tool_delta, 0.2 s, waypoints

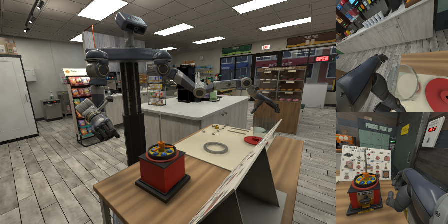R -196 227 562, 64 76 -12, 28 -38 -88, 8, tips 17 31 106, 18 64 108, 7 43 74, -10 40 66, -21 39 59. L 622 257 974, 1 99 -11, -99 2 13, 96, tips 15 32 111, 21 -125 112, 4 -126 112, -13 -126 109, -30 -121 88. Base. Camera 1314, -1 22 98, 100 4 0

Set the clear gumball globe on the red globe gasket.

R500500500500500500501t501500500i500501500m500500500r500500500l500500500 L512502528499499500500t500501500i500500500m500500500r500500500l500500500 B500500500
